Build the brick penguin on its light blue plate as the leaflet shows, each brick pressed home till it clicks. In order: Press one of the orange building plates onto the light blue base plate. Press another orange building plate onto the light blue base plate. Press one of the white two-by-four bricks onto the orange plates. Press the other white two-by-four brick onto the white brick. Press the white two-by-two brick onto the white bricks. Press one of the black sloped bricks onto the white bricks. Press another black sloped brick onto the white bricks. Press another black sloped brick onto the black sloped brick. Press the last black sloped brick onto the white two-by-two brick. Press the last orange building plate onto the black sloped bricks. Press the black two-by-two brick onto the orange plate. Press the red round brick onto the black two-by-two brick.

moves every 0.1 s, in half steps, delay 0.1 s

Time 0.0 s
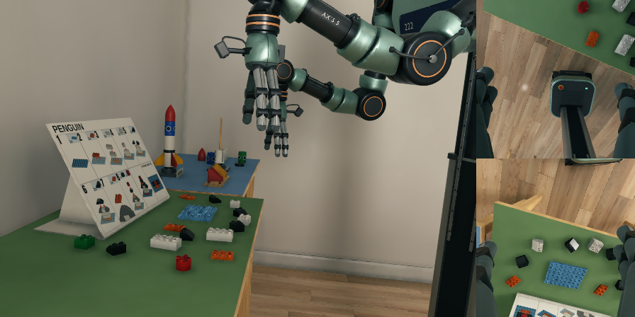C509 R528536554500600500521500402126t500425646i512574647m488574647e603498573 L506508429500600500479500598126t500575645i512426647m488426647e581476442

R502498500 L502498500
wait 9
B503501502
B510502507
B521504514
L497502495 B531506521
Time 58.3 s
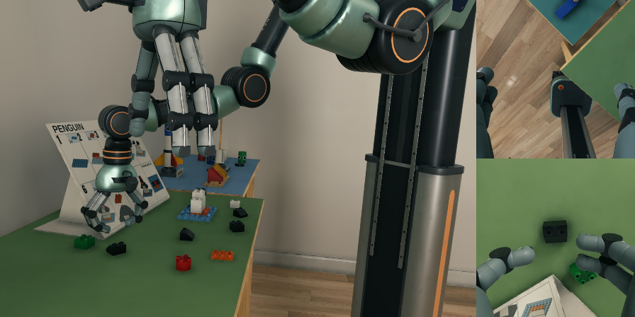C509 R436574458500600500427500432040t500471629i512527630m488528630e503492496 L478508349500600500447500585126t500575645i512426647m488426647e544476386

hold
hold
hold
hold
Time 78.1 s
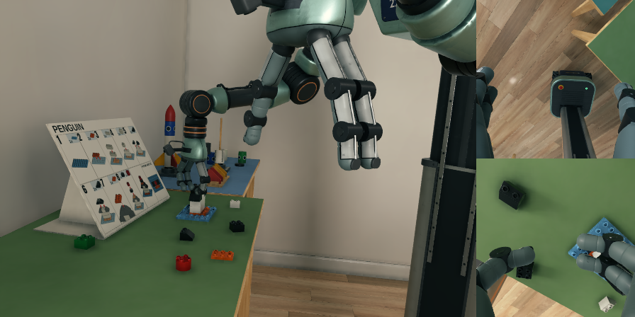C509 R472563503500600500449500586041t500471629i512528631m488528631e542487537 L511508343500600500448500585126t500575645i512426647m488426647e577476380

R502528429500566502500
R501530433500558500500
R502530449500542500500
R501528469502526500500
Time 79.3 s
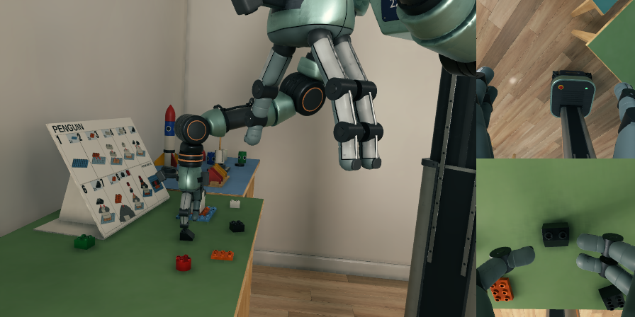C509 R471579484500600500507500600041t500471629i512528631m488528631e541494514 L511508343500600500448500585126t500575645i512426647m488426647e577476380

R502526500
hold
hold
hold
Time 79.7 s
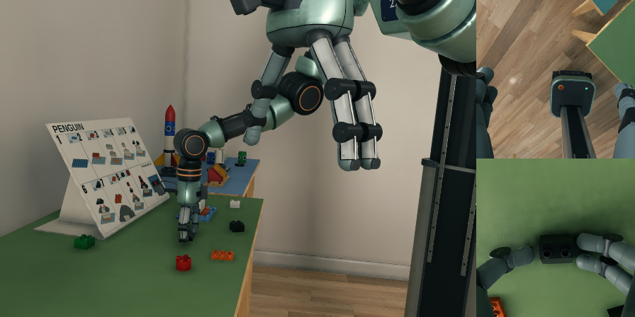C509 R471586484500600500507500600041t500471629i512528631m488528631e539494511 L511508343500600500448500585126t500575645i512426647m488426647e577476380

R504498501
hold
hold
R502498499
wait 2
Rt500504501i500495500m500495500
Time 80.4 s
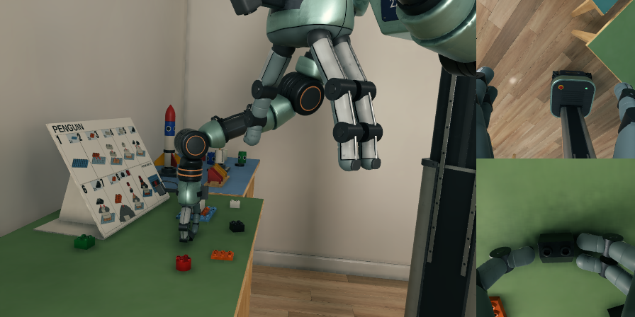C509 R472586484500600500507500600041t500471629i512528631m488528631e539494511 L511508343500600500448500585126t500575645i512426647m488426647e577476380

Rt500505501
Ri500495500m500495500
Rt500503500i500495500m500495500
Ri500495500m500495500
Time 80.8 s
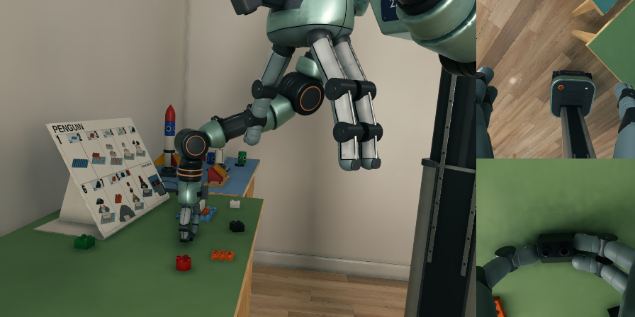C509 R472586484500600500507500600031t500475630i512524631m488524631e539494511 L511508343500600500448500585126t500575645i512426647m488426647e577476380

Rt500497500i500495500m500495500
Rt500501499i500498499m500498499
Rt500507496i500495497m500495497
Rt500514493i500492495m500492495
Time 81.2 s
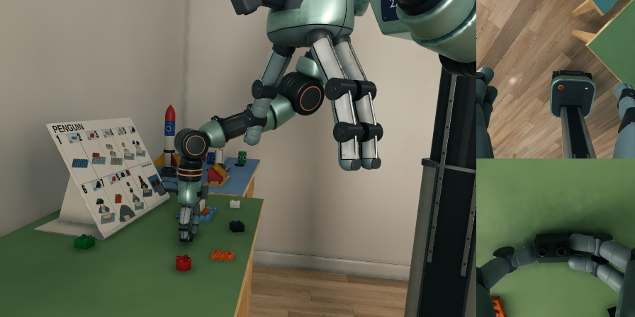C509 R472586484500600500507500600029t500474630i512520631m488520631e539494511 L511508343500600500448500585126t500575645i512426647m488426647e577476380

Rt500514493i500491495m500491495
R502492500t500514494i500489495m500489495
R502470500500498500500
R503446505500492500500
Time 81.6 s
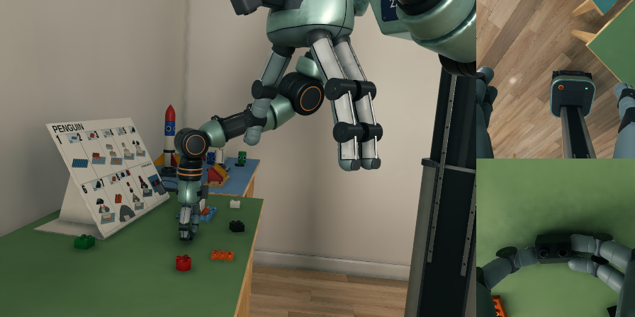C509 R472585484500600500506500600026t500477629i512520630m488520630e539494511 L511508343500600500448500585126t500575645i512426647m488426647e577476380

R502426525500474500500
R503418548500454500500
R504428569500440500500
R506442581500434500500
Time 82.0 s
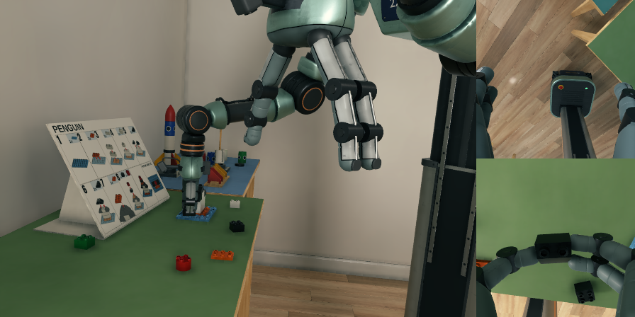C509 R472570491500600500482500598026t500477629i512520630m488520630e542493521 L511508343500600500448500585126t500575645i512426647m488426647e577476380

R505456585500432500500
R505462585500430500500
R505466585500428500500
R504470587500428500500
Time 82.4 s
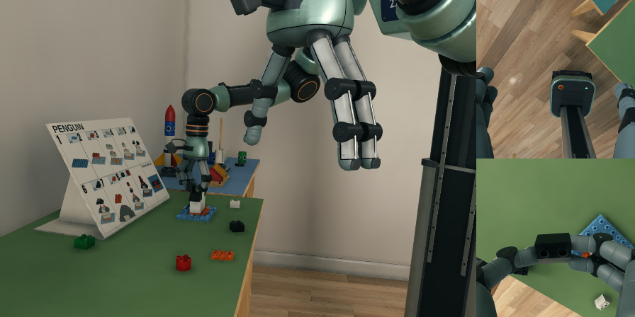C509 R472561509499600500437500577026t500477629i512520630m488520630e542484542 L511508343500600500448500585126t500575645i512426647m488426647e577476380

R505474592500430500500
R504478596500430500500
R504488596500436498500
R505502594500444500500
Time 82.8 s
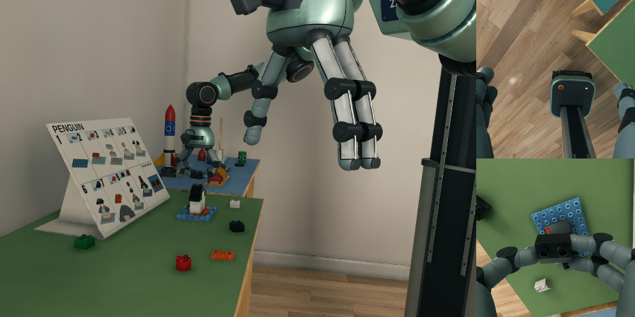C509 R473556529500600500407500536026t500477629i512520630m488520630e540469559 L511508343500600500448500585126t500575645i512426647m488426647e577476380

R505520567500462500500
R504530536500478500500
R504522511
hold
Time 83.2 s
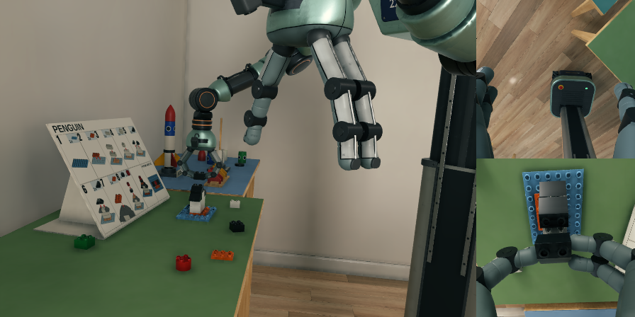C509 R473561541500600499401500512026t500477629i512520630m488520630e540464563 L511508343500600500448500585126t500575645i512426647m488426647e577476379

hold
hold
R500510500502502500500
R498524500502504500500
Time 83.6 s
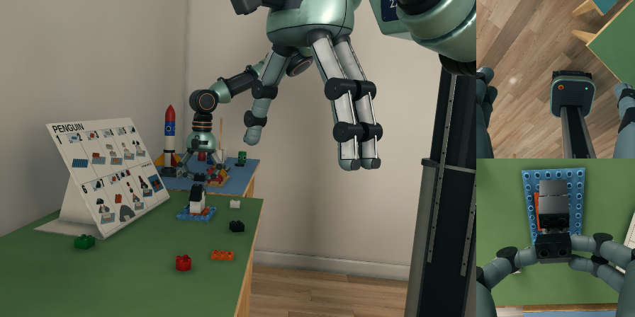C509 R473562541500600500401500512026t500477629i512520630m488520630e540465563 L511508343500600500448500585126t500575645i512426647m488426647e577476379

R501524496500504500500
R501516494
R503510497
R505506497
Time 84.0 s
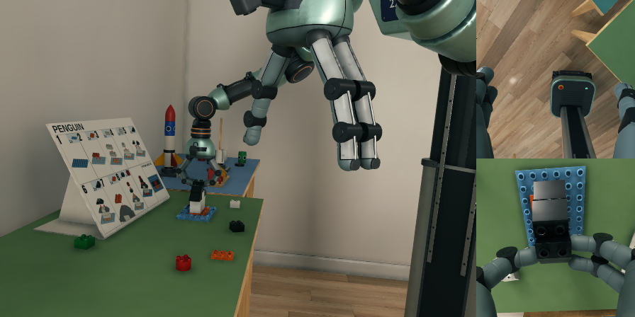C509 R472567541500600500401500514026t500477629i512520630m488520630e541470559 L511508343500600500448500585126t500575645i512426647m488426647e577476379

R504502499
R505502497
R503506497
R502510499
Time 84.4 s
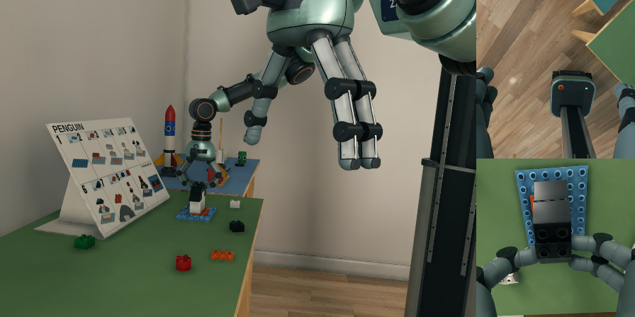C509 R473568540500600500401500514026t500477629i512520630m488520630e541471558 L511508343500600500448500585126t500575645i512426647m488426647e577476379

R502512499
R502516500
hold
hold
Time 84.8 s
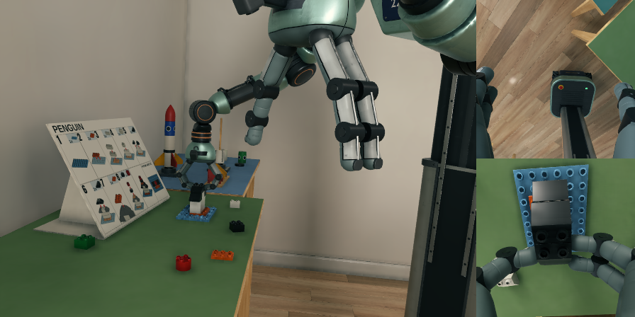C509 R473569540500600500401500514026t500477628i512520629m488520629e541473556 L512508343500600500448500585126t500575645i512426647m488426647e577476380

R502504500t500510496i500492497m500492497
R502498500t500504499i500497499m500497499
R502496500t500499500i500501500m500501500
R502492500t500498500i500502500m500502500
R502470499t500497500i500503500m500503500
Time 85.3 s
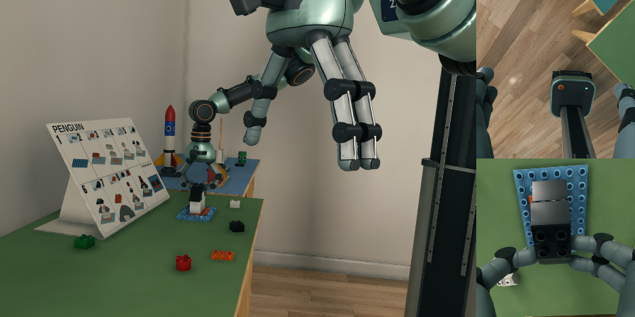C509 R473569540500600500401500514029t500475629i512521630m488521630e541472557 L511508343500600500448500585126t500575645i512426647m488426647e577476379

R507448489500506502500t500496500i500504500m500504500
R515450454500520500500
R524464415500536500500t500498500i500504500m500504500
R527482395500548500500
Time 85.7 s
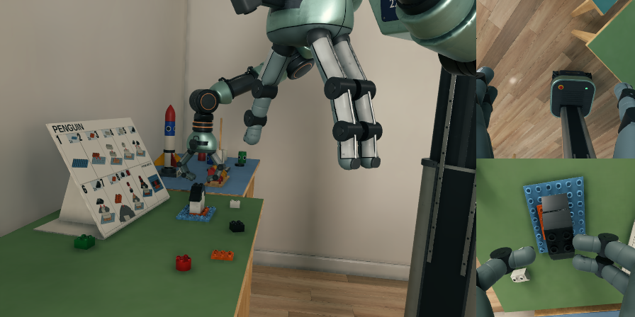C509 R474561534500600500403500523036t500471629i512525630m488525630e541467561 L511508343500600500448500585126t500575645i512426647m488426647e577476379

R526494389500554500500t500500501i500502501m500502501
R525504393500558500500
R526510397500560500500
R526512397500562500500
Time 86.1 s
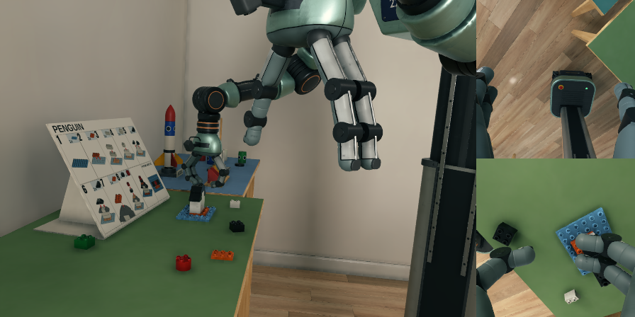C509 R480560511500600500420500560039t500471629i512527631m488527631e546478552 L511508343500600500448500585126t500575645i512426647m488426647e577476379

R526512397500564500500
R526514399500562500500
R526518397500562500500
R526520397500560502500
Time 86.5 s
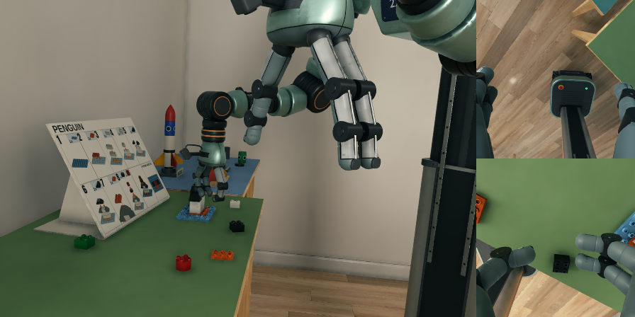C509 R485564490500600500455500589039t500471630i512527631m488527631e552491533 L511508343500600500448500585126t500575645i512426647m488426647e577476380

R527520395500558502500
R526522397500554500500
R525526403500548500500
R519530426500534500500
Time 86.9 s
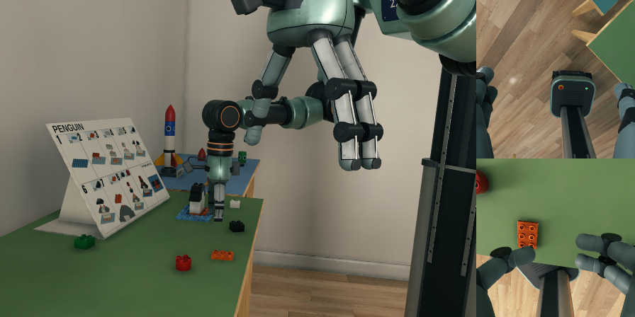C509 R490569468500600501495499600039t500471630i512527631m488527631e557498511 L511508343500600500448500585126t500575645i512426647m488426647e577476380

R513530454498520501500
R507518479
R503504495500502500500
R501498502500500500500
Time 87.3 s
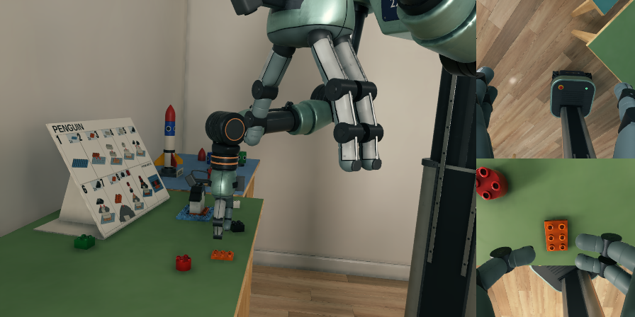C509 R492574459500600500508500600039t500471630i512527631m488527631e559499500 L511508343500600500448500585126t500575645i512426647m488426647e577476380

R501498502
R501502502
R502514500
R500528500
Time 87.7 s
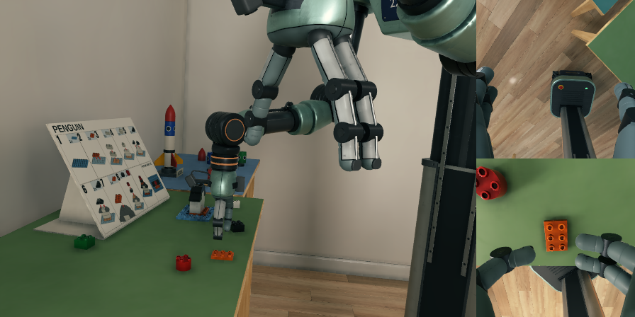C509 R492574459500600500508500600039t500471630i512527631m488527631e559499499 L511508343500600500448500585126t500575645i512426647m488426647e577476380

R502542500
R502548500
R502540500
R502524500
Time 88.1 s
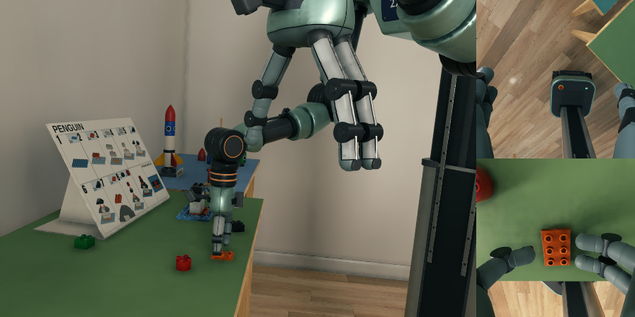C509 R492584459500600500508500600039t500471630i512527631m488527631e557498498 L511508343500600500448500585126t500575645i512426647m488426647e577476380

R502512500
hold
hold
hold
Rt500506500i500495500m500495500
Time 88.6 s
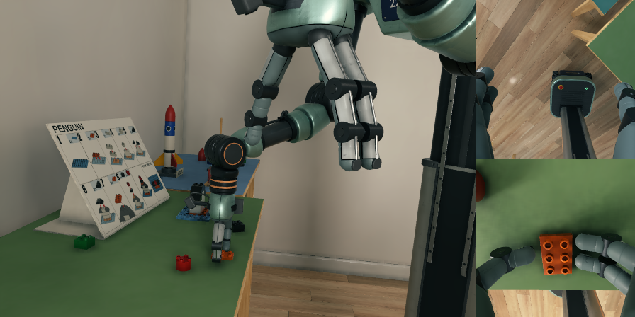C509 R492586459500600500508500600039t500471630i512527631m488527631e556498497 L511508343500600500448500585126t500575645i512426647m488426647e577476380

hold
Ri500495500m500495500
Rt500503500i500495500m500495500
Ri500495500m500495500
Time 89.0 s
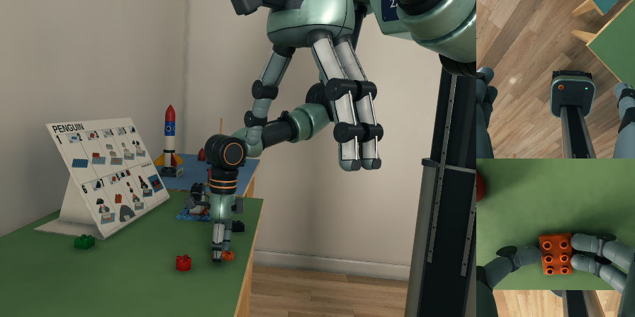C509 R492586459500600500508500600029t500477630i512522631m488522631e556498497 L511508343500600500448500585126t500575645i512426647m488426647e577476380

Rt500502500i500495500m500495500
Rt500499499i500499499m500499499
Rt500501498i500498499m500499499
R502486500
R502460500t500504498i500497499m500497499
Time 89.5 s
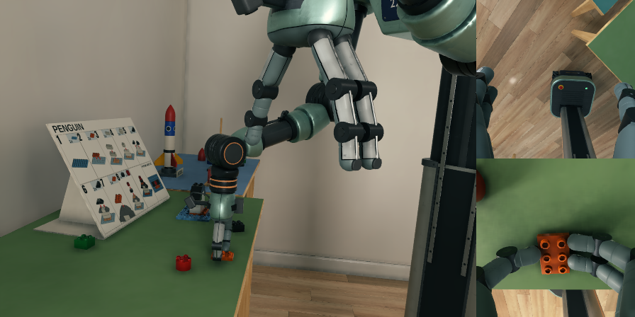C509 R492586459500600500508500600026t500477629i512519631m488519630e556498497 L511508343500600500448500585126t500575645i512426647m488426647e577476380

R497436520t500504499
R489424557500502500500m500496499
R481426588t500505499i500496499
R474440611t500505498
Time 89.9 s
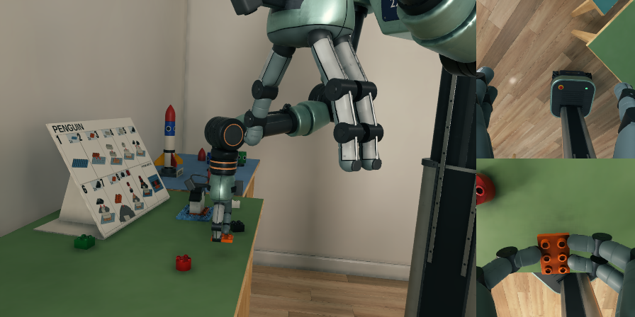C509 R491575464499600500508500600026t500477629i512519631m488519630e558499504 L511508342500600500448500585126t500575645i512426647m488426647e577476380

R472458621500502500500
R471466625
R471470625500504500500
R471472625
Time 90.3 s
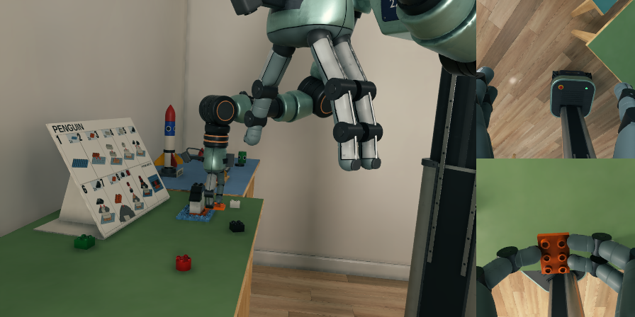C509 R485565488499600500510500600025t500477630i512519631m488519631e553493529 L511508343500600500448500585126t500575645i512426647m488426647e577476380

R473474623500502498500
R473474623500502498500
R471474623500502500500
R471478623
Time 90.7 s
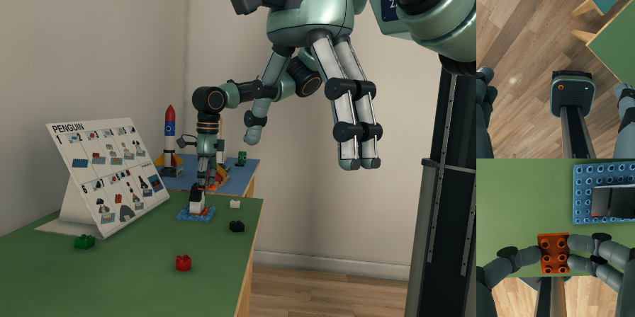C509 R478559514500600500511500599025t500477630i512519631m488519631e545478552 L511508343500600500448500585126t500575645i512426647m488426647e577476380

R479492598500502500500
R487512563
R498520528
R502510509
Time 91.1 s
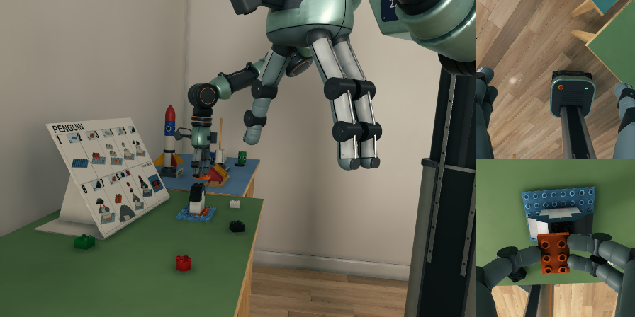C509 R473558535500600500513500599025t500477630i512519631m488519631e540465562 L511508343500600500448500585126t500575645i512426647m488426647e577476379

hold
hold
hold
R502504500500498502500
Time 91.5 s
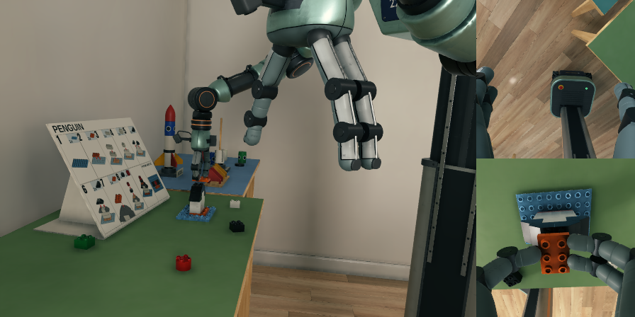C509 R473560536500600500513500599025t500477630i512519631m488519631e540466561 L511508343500600500448500585126t500575645i512426647m488426647e577476379

R500510502
R500510502
R502508500
R502504499
